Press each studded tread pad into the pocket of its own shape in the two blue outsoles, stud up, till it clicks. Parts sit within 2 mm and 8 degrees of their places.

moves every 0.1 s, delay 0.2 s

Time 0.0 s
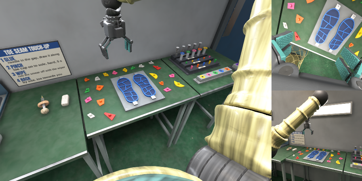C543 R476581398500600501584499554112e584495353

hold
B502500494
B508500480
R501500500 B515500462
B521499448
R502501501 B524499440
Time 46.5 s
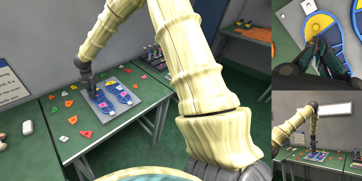C543 R432647396500600501600500491007e510505365

R500498500e505501502
hold
R499498500
hold
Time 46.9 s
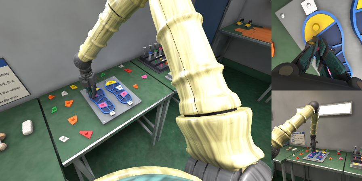C543 R432647395500600500600500492007e512505364

R499498500500499500510
R499498500500499500509
hold
hold
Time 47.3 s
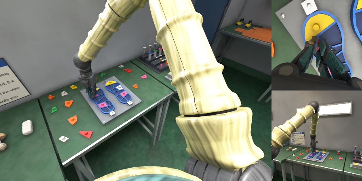C543 R432647395500600500600500492016e512505364

R500498500
R501489499
R498480498500500500505
R485481494
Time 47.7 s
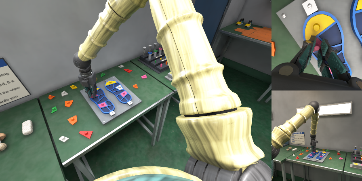C543 R432646395500600500600500493016e512505364

R470489490500499500510e484500496
R457495486500498500500e472507496
R449498483500497500515e464509494
R446500481500497500500e459512492
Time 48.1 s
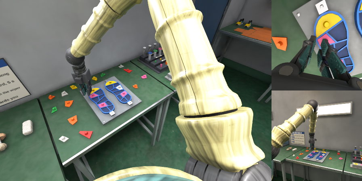C543 R424640392500600500600500493016e510502362

R447503482500497500506e460514492
R456506485e466515494
R469506489500499501500
R485504494
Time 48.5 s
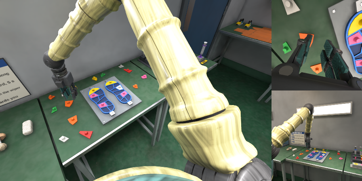C543 R401640385501600500600499498034e494507359

hold
hold
hold
R501511501500500500484
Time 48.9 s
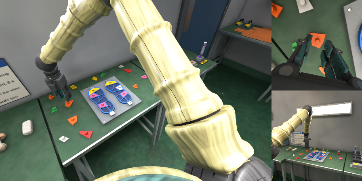C543 R395641383500600500600500498034e487510357

R501522501
R501525501
R500520501
R500511500
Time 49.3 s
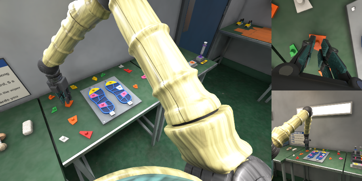C543 R396647383500600500600500498017e485513358

R500506499500500500482
hold
hold
hold
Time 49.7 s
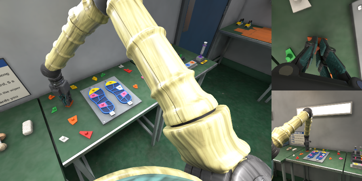C543 R396652383500600500600500498008e483516359

R500498499
R502484500e509492500
R505469502500499500500e517484499
R516466507500493500500e527482503
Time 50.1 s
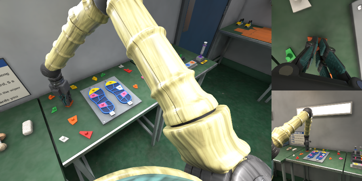C543 R396651383500600500600500498007e483516358

R528474512500487500500e535486508
R538486517500482500500e542492514
R546493521500479500500e547496517
R549497521499478500500e549501519
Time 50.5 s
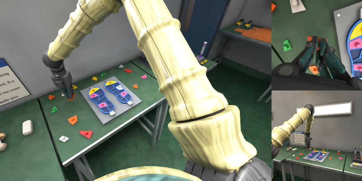C543 R404639387500600500599500511007e494509360

R549499521499478500500e549503517
R548502522500477500500e548506516
R546504521501478500500e546508514
R538506517500482499500e536508511
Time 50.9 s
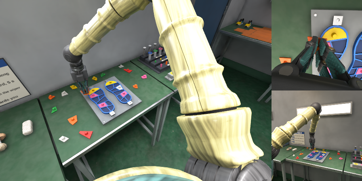C543 R425638396499600500590501543007e515508367

R528506512500487499500e525507508
R514504506500493499500
hold
hold
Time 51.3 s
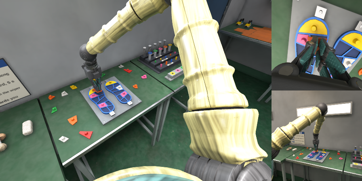C543 R440641403500600500577501564007e531512372

hold
R500509500
R501517500
R501516500500499500500
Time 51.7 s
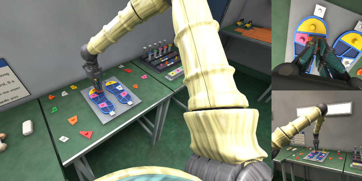C543 R440641403500600500577500564007e532512373

R499510500501498500500
R499507499501501500500
R500507499500504500500
R500513500500502500500e498508504
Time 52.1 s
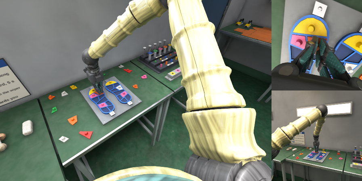C543 R440647403500600500576500565007e530515374

R500521500500499500500
R500522500
R500520500
R500510500
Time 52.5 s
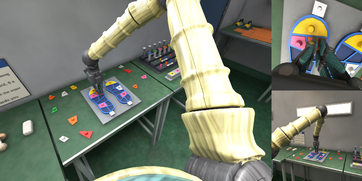C543 R439648404500600501577499564007e528516376

R501500500
R500498500
hold
hold
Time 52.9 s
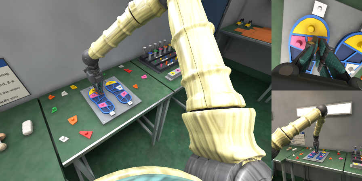C543 R440647403500600500577500564007e530515374

R500498500500500500510
R500498500500500500509
hold
hold
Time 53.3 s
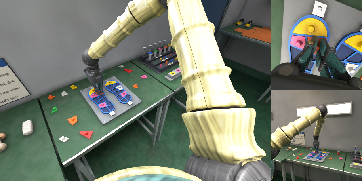C543 R440647403500600500577500564017e530515374

R500494499
R500483499e508495498
R491479502500500500504e503496498
R477484507500501500500
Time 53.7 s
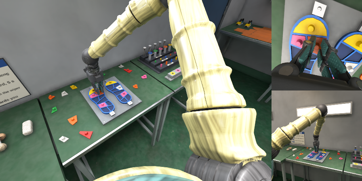C543 R440645403500600500577500564016e530514373

R462492512499502500504
R450495515499503500500
R447497517500503500504e456518501
R445498517501503500500e454522500
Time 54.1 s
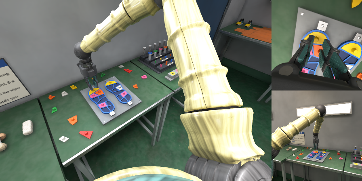C543 R429639407500600499578500562024e525514373

R444502518501503501503e453525499
R443505518500503501500e451529498
R451507516500503501500e457529497
R462507512501502501500e466525497
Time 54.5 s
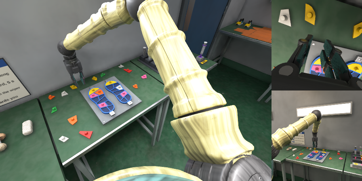C543 R405639415500600499581500559031e505524373

R477505508
R490502503
R498501500501501500503
hold
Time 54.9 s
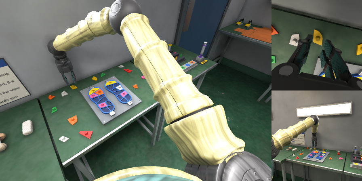C543 R391641419500600500582500557031e490534372

hold
hold
R501500500
hold
hold
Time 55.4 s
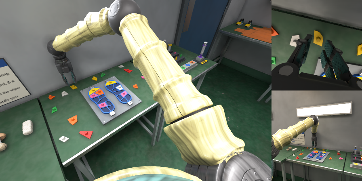C543 R391642419500600500583500556034e489534372

hold
R499511503500500500483
R498522506
R499526505
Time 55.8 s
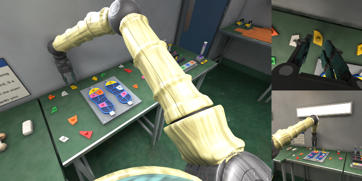C543 R391642419500600500583500556034e490534372

R500520501
R500511499
R500505499500500501483
hold
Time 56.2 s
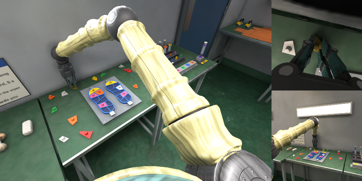C543 R391651421500600500583500556017e487540372

R500501500
hold
R500498499
R501484498e505492500
R504470496500497500500e511482499
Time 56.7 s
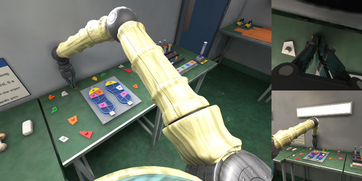C543 R391652421500600500583500556007e487541373

R513467490500486500500e520476500
R521475483500473500500e529478504
R529486476500461500500e538482508
R535493473500453500500e543484509
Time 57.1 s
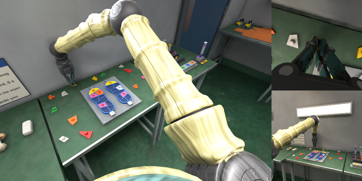C543 R393642419500600500578500563007e492534373

R537496470500450500500e545489510
R537496469499450500500e545494510
R537498469499449499500e544497509
R538499470500449499500e544500508
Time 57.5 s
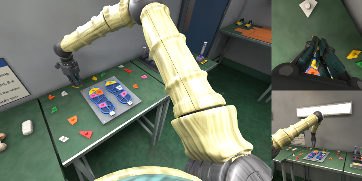C543 R407638408499600501524499597007e510527376

R537499469500449500500
R537500469499449500500
R537501470499449499500e541505505
R537502470499449499500e541508505
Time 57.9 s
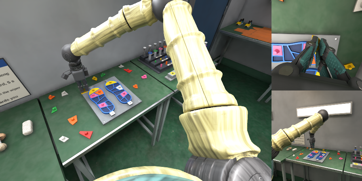C543 R423637394499600501451499587007e529525379

R537503470499450500500e539508503
R537503469499449500500e539508502
R537504469500449500500e537509501
R536505471500451499500e534509500
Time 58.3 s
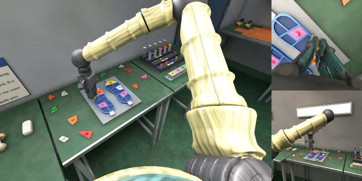C543 R438638381499600500405499530007e546527381

R529505476499460499500e527508500
R521505482499471499500e519507500
R510503491499485500500
R503501497500495500500
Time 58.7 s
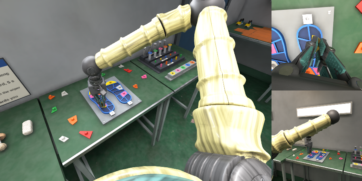C543 R453640369500600501407500462007e561531381

hold
hold
R499508500
R498515500
